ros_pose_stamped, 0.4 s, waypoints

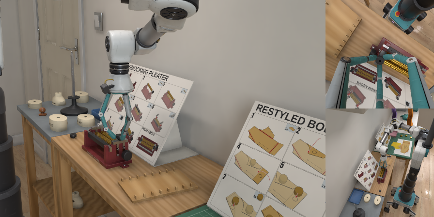R 377 -27 96, 0 0 -100, -15 99 0, 19, tips 0 -15 199, 14 8 199, -14 8 199. Camera 4 -1041 500, 44 85 -28, 89 -45 3
pose: {position: {x: 0.3766, y: -0.0270, z: 0.0959}, orientation: {x: -0.077, y: 0.997, z: 0.001, w: 0.000}}
gripper: {position: 0.0195}
thumb: {thumb_x: 0.0000, thumb_y: -0.0153, thumb_z: 0.1986}
index: {index_x: 0.0144, index_y: 0.0082, index_z: 0.1990}
middle: {middle_x: -0.0143, middle_y: 0.0083, middle_z: 0.1988}

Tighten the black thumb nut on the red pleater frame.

pose: {position: {x: 0.3772, y: -0.0263, z: 0.0963}, orientation: {x: -0.150, y: 0.989, z: 0.002, w: 0.000}}
gripper: {position: 0.0237}
thumb: {thumb_x: 0.0000, thumb_y: -0.0176, thumb_z: 0.1991}
index: {index_x: 0.0157, index_y: 0.0094, index_z: 0.1991}
middle: {middle_x: -0.0156, middle_y: 0.0094, middle_z: 0.1989}
